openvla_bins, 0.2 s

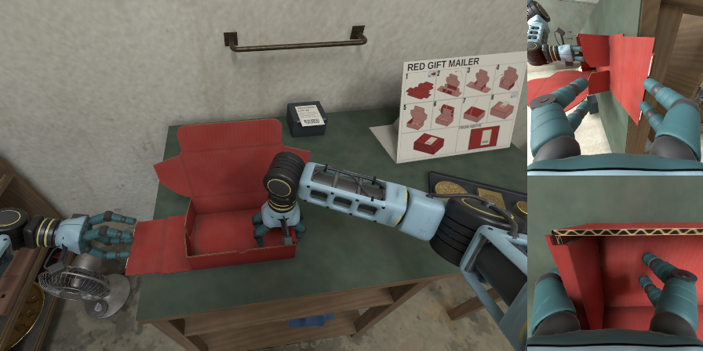R 35 146 648, -2 67 74, -99 9 -10, 72, tips 19 -44 131, 19 44 131, -19 43 131, -19 -45 131. L -318 146 607, 92 16 36, -37 65 66, 71, tips 19 44 129, 19 -43 129, -19 -43 129, -19 44 129. Base. Camera 595, 0 -67 -74

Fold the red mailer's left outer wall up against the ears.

128 128 128 128 128 128 167 128 128 128 128 128 128 128 128 128 128 128 128 127 126 126 130 136 120 159 128 128 128 128 128 128 128 128 128 128 128 128 128 128 128
